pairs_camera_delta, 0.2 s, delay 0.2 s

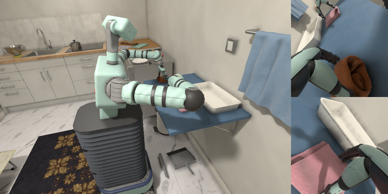R 270 33 962, 6 85 52, 93 -24 29, 78, tips 13 -6 105, 18 85 105, 4 84 105. L 151 -177 1324, 7 85 52, -50 -42 76, 81, tips 13 11 103, 18 -89 104, 3 -89 106. Base. Camera 1436, -7 -85 -52

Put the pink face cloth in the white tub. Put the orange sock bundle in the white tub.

R: position x=+1 y=+22 z=+13 rotation rx=+0.3 ry=+0.3 rz=-0.5 grip=+1 thumb thumb_x=+0 thumb_y=-1 thumb_z=+0 index index_x=-1 index_y=+1 index_z=+0 | L: position x=+0 y=+21 z=+14 rotation rx=+0.2 ry=+0.0 rz=-0.1 thumb thumb_x=+0 thumb_y=+0 thumb_z=+0 middle middle_x=+0 middle_y=+0 middle_z=+0
